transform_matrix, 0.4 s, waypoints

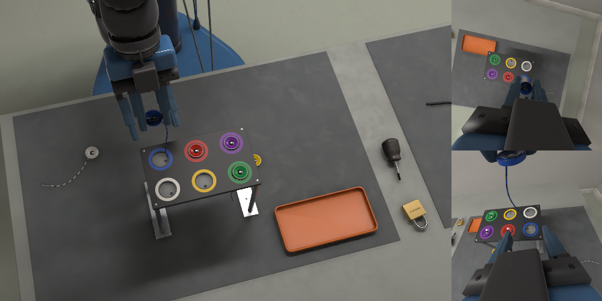R 597 -146 234, 83 4 -55, 4 -100 0, 64. L 644 -151 359, 42 -2 -91, -5 -100 0, 27. Camera 1042 -199 1128, -37 16 -91, 33 94 3
right matrix: 0.553 0.042 0.832 0.597 0.022 -0.999 0.036 -0.146 0.833 -0.002 -0.554 0.234; gripper: 0.064
left matrix: 0.904 -0.048 0.425 0.644 -0.045 -0.999 -0.019 -0.151 0.425 -0.002 -0.905 0.359; gripper: 0.027

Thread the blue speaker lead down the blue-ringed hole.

left gripper: 0.000
